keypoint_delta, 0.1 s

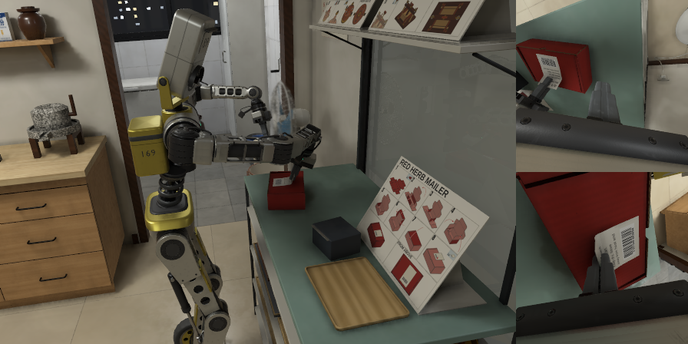R 106 660 1488, -34 92 18, -93 -36 7, 0. L 8 563 1721, 22 91 -35, 32 27 91, 0. Base. Camera 754, -2 39 92, 100 6 0

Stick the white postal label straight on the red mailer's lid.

R498500500517505500487495502 B500500500
